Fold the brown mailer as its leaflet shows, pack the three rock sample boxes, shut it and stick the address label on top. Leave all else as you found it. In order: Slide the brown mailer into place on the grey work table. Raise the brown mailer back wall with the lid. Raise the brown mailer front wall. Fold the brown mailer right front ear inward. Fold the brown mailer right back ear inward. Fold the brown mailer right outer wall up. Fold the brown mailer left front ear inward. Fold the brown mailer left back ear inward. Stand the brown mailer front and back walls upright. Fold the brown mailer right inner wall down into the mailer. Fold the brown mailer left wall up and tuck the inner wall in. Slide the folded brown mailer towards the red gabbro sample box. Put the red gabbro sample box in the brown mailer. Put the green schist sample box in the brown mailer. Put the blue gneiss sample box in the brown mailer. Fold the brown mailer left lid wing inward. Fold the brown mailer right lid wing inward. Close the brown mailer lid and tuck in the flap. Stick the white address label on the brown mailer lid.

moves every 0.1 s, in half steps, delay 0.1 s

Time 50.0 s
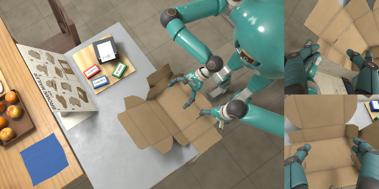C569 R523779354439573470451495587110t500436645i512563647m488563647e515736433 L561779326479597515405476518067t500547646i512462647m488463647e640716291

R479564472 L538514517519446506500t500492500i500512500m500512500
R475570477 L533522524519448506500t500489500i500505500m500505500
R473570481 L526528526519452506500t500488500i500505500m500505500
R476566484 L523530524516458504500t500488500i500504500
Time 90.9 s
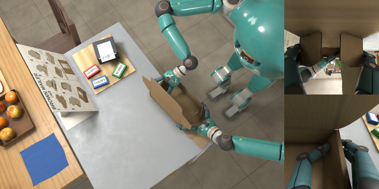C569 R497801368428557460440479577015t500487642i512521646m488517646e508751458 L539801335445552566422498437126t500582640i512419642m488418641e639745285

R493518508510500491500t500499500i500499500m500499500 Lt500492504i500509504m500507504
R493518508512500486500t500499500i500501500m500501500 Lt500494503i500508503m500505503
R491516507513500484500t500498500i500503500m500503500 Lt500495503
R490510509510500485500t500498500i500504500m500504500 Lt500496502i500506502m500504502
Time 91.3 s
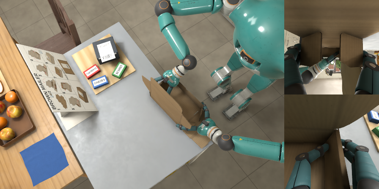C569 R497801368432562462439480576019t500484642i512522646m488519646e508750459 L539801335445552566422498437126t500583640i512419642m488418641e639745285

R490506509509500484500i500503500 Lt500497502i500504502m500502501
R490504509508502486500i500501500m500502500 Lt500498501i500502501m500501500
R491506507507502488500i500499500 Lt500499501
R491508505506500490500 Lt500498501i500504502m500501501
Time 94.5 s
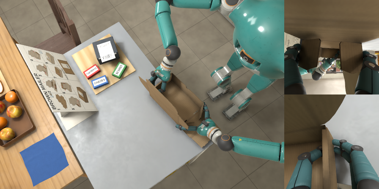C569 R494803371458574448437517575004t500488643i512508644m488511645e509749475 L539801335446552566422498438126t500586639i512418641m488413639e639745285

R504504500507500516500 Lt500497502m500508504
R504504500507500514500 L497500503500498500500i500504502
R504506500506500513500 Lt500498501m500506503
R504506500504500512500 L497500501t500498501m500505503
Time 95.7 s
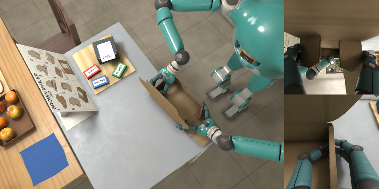C569 R494804371440566454434493575004t500488643i512510645m488509644e508752468 L539801335446552566422498438126t500585639i512418641m488415640e639745285

Lt500496502i500505503m500506503
Li500506503
Rt500512494i500489494
Rt500511495i500489495m500489496 Li500505502
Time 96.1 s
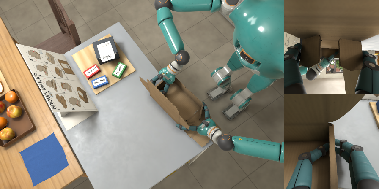C569 R494804371441566454434493575004t500488643i512510645m488509644e508752468 L539801335446552566422498438126t500584640i512419642m488415640e640745285

Lt500498501i500504502m500504502
R502514501500504506500t500510495i500490495m500490496 L491498496500502500500t500499501
R501514503500508506500 L486498492500504500500
R501514503498508506500 L486498492500506500500
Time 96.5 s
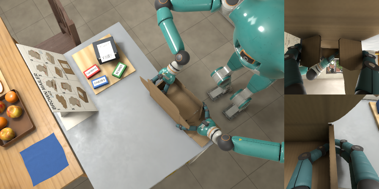C569 R494804371440566455435493575004t500488643i512510645m488509644e508752468 L539801335447552567421498439126t500584640i512419642m488416640e639745285

R504514501498508506500 L486498492500506500500t500499500i500503501m500503501
R504514501498508506500 L484498491502506501500i500501500m500502501
R503514499498510506500t500511495i500489495e499508480 L485500490502506501500t500499500
R503514499498510506500 L485500490500506500500i500502501m500503502
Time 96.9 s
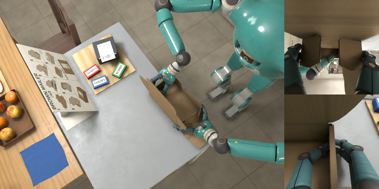C569 R494804372438566458439493579004t500488643i512510645m488509644e508752467 L536801333450551570418498443126t500585639i512419642m488415640e635747285

R502514501498508506500 L487498490500504500500t500497502i500506503m500505503
Rt500512495i500487494m500488496 L491498494500502500500t500495503i500508504m500507504
hold
Lt500497501i500505502m500505502
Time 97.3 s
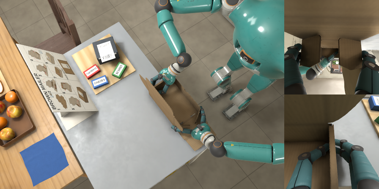C569 R494804372436566461443493582004t500488643i512510645m488509645e508752465 L534801331453551572416498446126t500583640i512419642m488415640e633749286

L496498500t500499501i500504502m500503502
Rt500509496i500490496m500491497 Lt500501500i500502501m500502501
R503512497497500507500t500506498i500493497m500494498 L496500499t500500501i500501500m500501500
R501512496494500509500t500503499i500495498m500496499 Lt500500499i500500499m500500499
R501512496493498508500t500501500i500496498m500497500 Lt500501499i500498499m500498499
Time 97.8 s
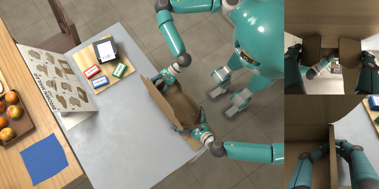C569 R494804372436566461443493582005t500488643i512510645m488509645e508752464 L534801331453552572416498446126t500584640i512419642m488415640e632749286

R500512496492498510500t500500501i500497499m500497500 L499500497t500503497i500497498m500497498
R498512495492500510500t500499501m500498500 L504498491i500497498m500497498
R497512497493500508500t500498500i500498499 L509498484
R497512497493498508500t500498500m500499499 L517498474
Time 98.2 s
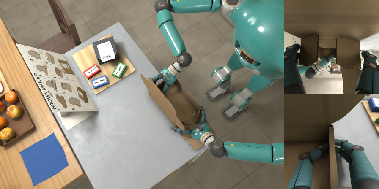C569 R494804371435564458442495582007t500487645i512511646m488510646e508753465 L535801331453551572416498446126t500586638i512415640m488411637e633749286

Ri500499500m500499500 L522498466t500499501i500503502m500505503
Ri500501501 L526496461497500497500t500492506i500510507m500513508
Rt500501499 L525494465493500495500i500510507
Ri500499500m500498499 L517494473490500494500t500490506i500511505m500511506
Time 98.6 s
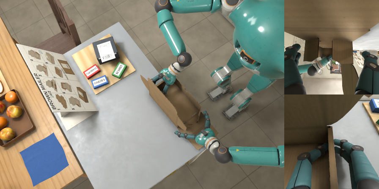C569 R494803371435562456441496581009t500485645i512511646m488511646e508753466 L539800324453552571416498446126t500585639i512417641m488415640e638747285

R497514501497502507500t500502500 L514496482487500490500t500490504i500514503m500511504
L509494488484498487500t500491502i500512501m500510502
Rt500502500m500498499 L505494493484498487500t500493501i500512500m500512501
L502496494481498488500t500495500i500511499m500512500e491466507
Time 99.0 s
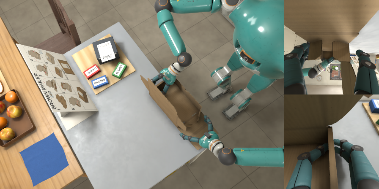C569 R494803371435562456442496581008t500486644i512511646m488510646e508753466 L543799319457562565416499445124t500572645i512434647m488430646e640742285

Rt500501500m500498500 L502496494482500486500t500493500i500511500m500512500
Rt500500501m500499500 L501494496482500486500t500490500i500505500m500510500
Rt500499500i500501500 L504498495482498486500t500490500i500504500m500505500
L504496495483498489500t500491500m500504500
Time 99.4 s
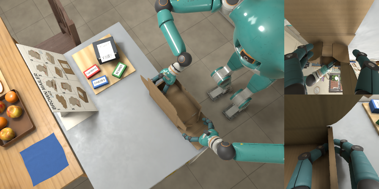C569 R494803371435562456442496581008t500486645i512511646m488510646e508753466 L544798318463574556417499445101t500563646i512446647m488444647e638736286

L504496495483498489500t500498500
L503496497482498486500t500494501i500509500m500510500
L501494496482500486500t500497500i500501500m500501500
L502496494482500486500t500495500i500503500m500503500
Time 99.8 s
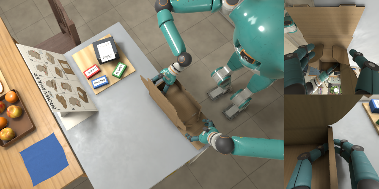C569 R494803371435562456442496581009t500485645i512512646m488510646e508753466 L545797317469584544418500443090t500556646i512449647m488449647e635730287

Ri500499500 L504496495482498486500t500499499i500496500m500496500
Rt500501500 L503496497482498486500
L501494496481498488500
L502496494482498486500t500501500e479474515
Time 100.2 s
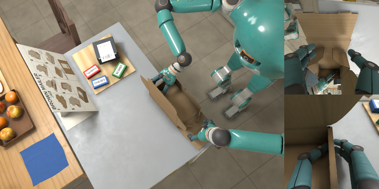C569 R494803371435562456442496581009t500485645i512511646m488510646e508753466 L546796316478592532418500443086t500552646i512449647m488449647e631726290

L502496494484498487500
L501498498
Rt500499500
Ri500501500
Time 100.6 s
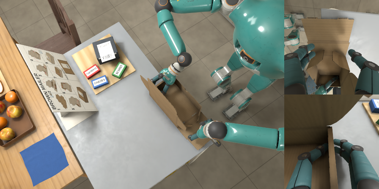C569 R494803371435562456442496581008t500485645i512511646m488510646e508753466 L547795315485597521419500442088t500553646i512448647m488448647e628722292

hold
hold
hold
R499516502497500507500t500504499i500497499m500497499 L494506509
R500518500496498509500t500507498i500495498m500494498 L492510520498498499500
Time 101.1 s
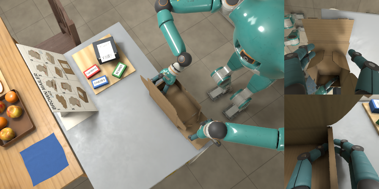C569 R494803371435562456442496581010t500484645i512512646m488510646e508753466 L547795315485596521419500442088t500553646i512448647m488448647e628722292

R500520500494496510500t500509497i500493498m500492497 L490512526
R502524501t500507497i500495498m500493497 L488512525500498500500
R499526502496498511500t500505498m500494498 L488512525
R499528502496498511500t500504498i500497499m500495498 L485512526501498498500
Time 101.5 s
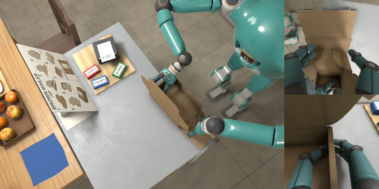C569 R494803370435560454440496580005t500487644i512510646m488510646e508753467 L545797320484597520420500441088t500553646i512448647m488448647e624722293

Rt500503499m500496499 L483510527
R499530502494500510500i500498499 L478508528500498500500t500503500i500496500m500496500
Rt500503499 L476504529t500507500i500493500m500492500
Rt500502499 L475504531m500491500
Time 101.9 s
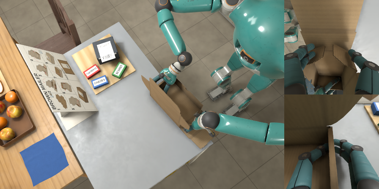C569 R494803370435559452439496579006t500487644i512510646m488510647e508753467 L542799326485597520420500440089t500554646i512447647m488448647e619722295

Rm500496499 L474502533m500493500
Ri500497500 L473502535t500502500
Rt500501500i500497499 L471500536m500495499e470490522
Rt500501500i500495499m500494498 L469496539t500501500e470492522
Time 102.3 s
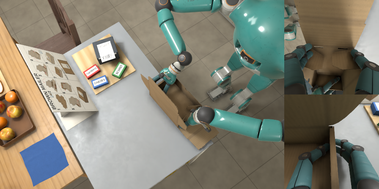C569 R494803370435559453439496579007t500488644i512513647m488512647e508753467 L538800331485597520422500438102t500560646i512442647m488442647e614722298

L471498534t500504499
L477502525
Ri500496499m500495498 L485502516t500504499
Rt500499500 L494500504t500498499i500504500m500501499
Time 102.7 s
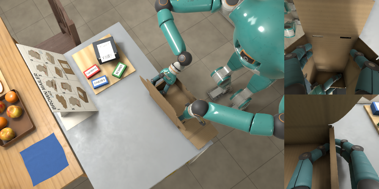C569 R494803370435560453439496579007t500488644i512512647m488512647e508753467 L532800338485597520421500439100t500558646i512442647m488440647e608722302

Ri500497499m500496498 L506498485t500497500i500505500m500504500
L519498469t500493500i500509500m500508500
Rt500501500m500496499 L529498455t500492500i500510500m500512500
Rt500502500i500496499m500495499 L535496451i500505500
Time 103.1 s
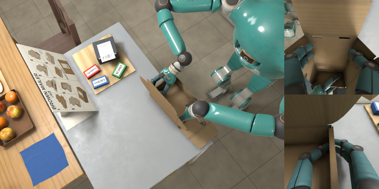C569 R494803370435560453439496579007t500487644i512512647m488511647e508753467 L534799336484597520420500439091t500553646i512447647m488445647e610722301

Rt500503499m500494498 L543494451502500505500i500505500m500505500
L554496451506502513500t500502500i500504500m500503500
Rt500501500m500496499 L566500458511504522500t500491500i500513500m500511500
Ri500498499 L577506464515504532500t500480498i500520498m500519498e639514459
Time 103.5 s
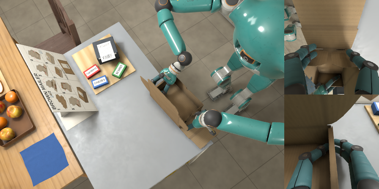C569 R494803370435559452438496579006t500488644i512511646m488511647e508753467 L544798326480595522420497440077t500548646i512454647m488454647e625722293

Rt500501500m500497499 L589512471520506542500t500498500i500501500m500501500
Rt500499500i500499500 L593520477522508548500t500504500i500493500
Rm500498499 L579522480520506542500
L561520483516504535500
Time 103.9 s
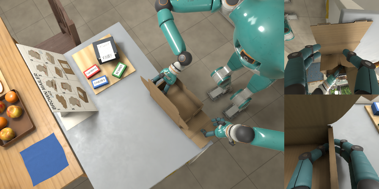C569 R495803370435559452438496579007t500487645i512511646m488511647e508753467 L562800320454581536421481442062t500541646i512462646m488461647e658728286

L553520487514504529500
Rt500501500i500499499m500497499 L551520486512506529500t500501500
L548522487511506526500
L544522487509504525500
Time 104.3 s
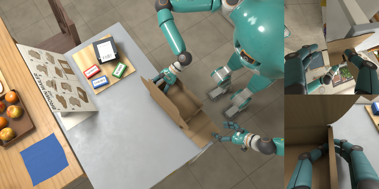C569 R495803370435559452438496579008t500486645i512511647m488511647e508753467 L575804317438564545425468442069t500543646i512457646m488457647e677732289

L541520488509504525500
Ri500498500 L537518489510504523500
L521512491507502516500
hold
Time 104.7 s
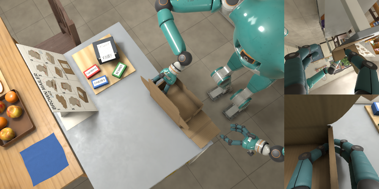C569 R495803370435559452438496579007t500486645i512511646m488511647e508753467 L585808315429548551430460441069t500544646i512457646m488457647e683732291

hold
Ri500499499 L498500499
Rm500498499 L497504501
Rt500499500 L496530511500496500500
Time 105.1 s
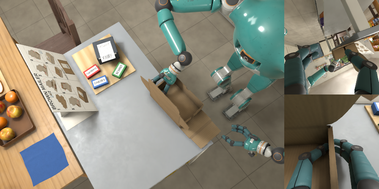C569 R495803370435559452438496579007t500486645i512511646m488511647e508753467 L586808314428545552431458441069t500544646i512457646m488457647e683732291

Rt500500499 L494554521501494498500
Rt500501500 L488552525501494498500
Rt500503499i500498499m500496499 L479536526500496500500
Rt500504499i500496499m500495498 L473516526
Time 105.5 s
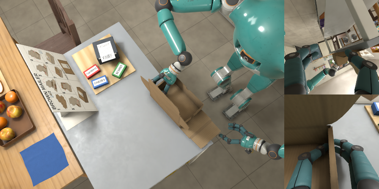C569 R495803370435559452438496579007t500486645i512511646m488511647e508753467 L584817319426545549433459438070t500544646i512457646m488457647e679736289

L468498522498500499500i500501500
L471480514497500497500t500496500i500503500m500503500
Rt500502499i500497499m500496499 L474466505495500496500t500497500i500504500
Ri500498499 L475454492491502496500t500495500i500505500m500505500
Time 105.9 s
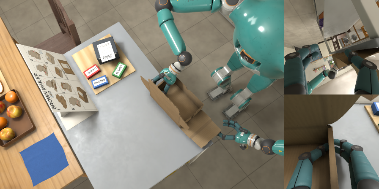C569 R495803370435559452438496579006t500487645i512510646m488510646e508753467 L578816323426547549433458439067t500542646i512458646m488458647e675738287

L472446484487506495500t500495500i500505500m500505500
Rt500501500m500497499 L463442479483508493500t500495500i500505500m500505500
Ri500498500 L454442475481508493500t500496500i500505500m500505500
L445448476479510494500t500495499
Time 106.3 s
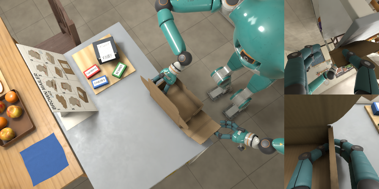C569 R494803370435559452438496579007t500487645i512511646m488510647e508753467 L571804319430555546429455446055t500536646i512464646m488464647e675733288

L440452478477510493500t500489498i500508499m500509499
Rt500501500i500499499 L436454487474510494500t500501500i500501500m500501500
Rt500499500m500498499 L433458495474510496500
L434462508473512498500t500507501
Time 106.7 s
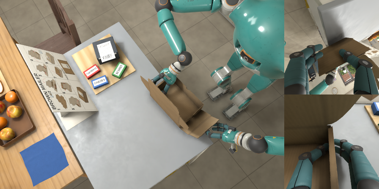C569 R494803370435559452438496579007t500487645i512511646m488511647e508753467 L558793316436566540423449461044t500530645i512469646m488469646e666727287

L436468520468512498500t500505501
Rt500501500m500497499 L443474529464512499500t500504501
Ri500501501m500501500 L449480536462514498500t500504501
L457486532460514497500e433458523
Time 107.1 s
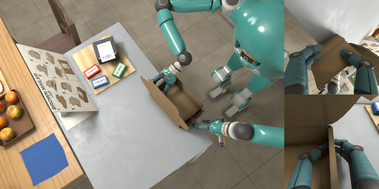C569 R494803370435559452438496579008t500486645i512512646m488511647e508753467 L546786320440575529420443482050t500534646i512467646m488467647e651719289

Rm500501500 L470492522467510497500e452472517
L485498511483504500500e478492506
Lt500501500e496500500
Ri500499499
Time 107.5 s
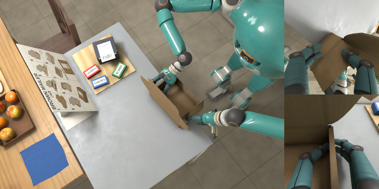C569 R495803370435559452438496579009t500487645i512513647m488513647e508753467 L541784324443580517418442498052t500536646i512467646m488467647e641713292

Lt500500499
R498502499500500500500m500499499 Lt500499499
hold
L498500499t500499500
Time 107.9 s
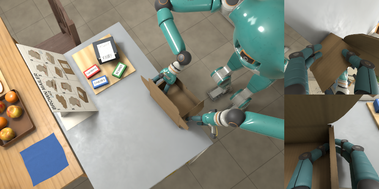C569 R495802370438563453438497578009t500487645i512513647m488513647e508752467 L540785324443580517418442497051t500535645i512467646m488467647e641713292

Rt500500501i500498500
hold
R497508501498500506500 L497502503494502500500
R495522502496502511500i500498499m500499500 L489500511477508497500
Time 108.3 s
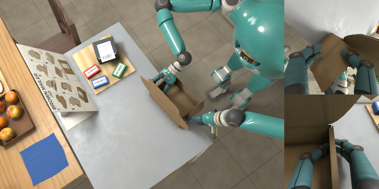C569 R494803370436560452438497579009t500486646i512512647m488513646e508753467 L540785324443580517418442498050t500534645i512467646m488467647e641713292

R496532505494502515500 L481498516463514496500e457486515
R498536506496502511500 L479500515460514497500
R496538505 L480506512462514498500
L481508510464516499500t500501501
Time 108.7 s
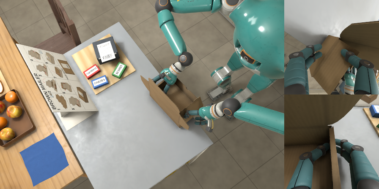C569 R494802370433557452439495579009t500487646i512512647m488512647e508754467 L537784326445583501418446519049t500533645i512467646m488467647e634710295

L481508510465516497500t500502501e461502512
L483508510465516497500
L484510509468514498500t500503501
L489506506483508500500t500503501
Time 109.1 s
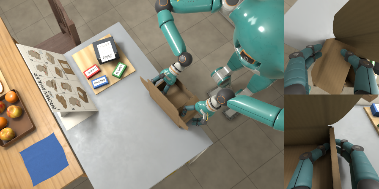C569 R494803369434558453439495579009t500487646i512512647m488513647e508754466 L534785328445583485421455542048t500532645i512467646m488467647e625709299

Lt500504501
hold
Lt500504500
Ri500497499 L494506500494504498500t500502500i500501500m500501500
Rm500498500 L489510500483510495500t500502500
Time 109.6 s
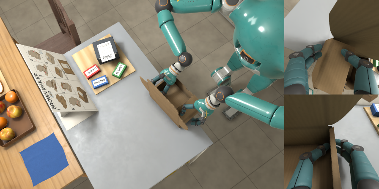C569 R494803369434558453439495579009t500487646i512513647m488513647e508754466 L534785328445582483422457545049t500534646i512467646m488467647e623708300

L485512500471514493500
L482514501466516493500t500501500
L483518500466516493500t500499500e457490532
L486522499466516493500t500494499i500504500m500504499e456494534
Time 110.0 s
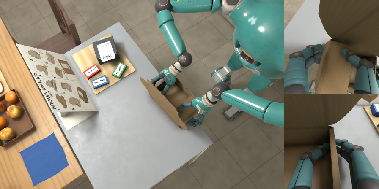C569 R494803369434558453439495579008t500487646i512512647m488512647e508754466 L531787328446580473426470559049t500534646i512468646m488468647e616707304

L486524499465514495500t500488498i500508499m500509499e458508524
L490526498467512496500t500481495i500514497m500514497e460516520
L493528497472508495500t500477492i500518495m500518495
L496528499478506496500t500485495i500512497m500513497
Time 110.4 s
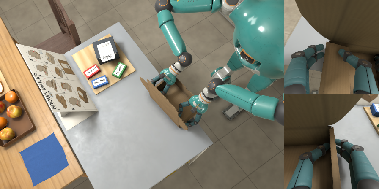C569 R494803369434558453439495579008t500487646i512512647m488512647e508754466 L529791328445573459432489573032t500525644i512475645m488475646e607708310

L498528499482506497500t500490498m500511498
Ri500497499 L500530500486504499500t500498501i500502501m500505500
Rm500499499 L498534499490502498500t500500502i500501502m500503501
L499534497493502495500t500502502i500502501m500501501
